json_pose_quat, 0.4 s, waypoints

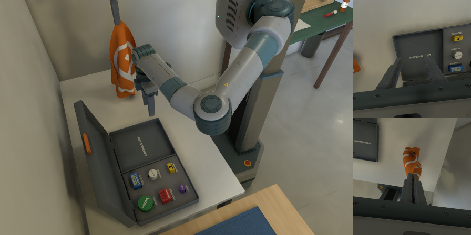R 564 -181 424, 0 2 -100, 9 -100 -2, 2. L 531 164 206, 0 0 -100, -7 100 0, 59. Base. Camera 680 922 1005, -22 -63 -75, -94 33 1
{"right": {"position": [0.564, -0.181, 0.424], "rotation": [0.008, -0.999, -0.046, -0.002], "gripper": 0.002}, "left": {"position": [0.531, 0.164, 0.206], "rotation": [0.002, -0.033, 0.999, 0.001], "gripper": 0.059}, "base": [0.000, 0.000, 0.000]}

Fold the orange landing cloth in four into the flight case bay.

{"right": {"position": [0.561, -0.193, 0.431], "rotation": [0.003, -0.999, -0.037, 0.003], "gripper": 0.000}, "left": {"position": [0.532, 0.164, 0.206]}}
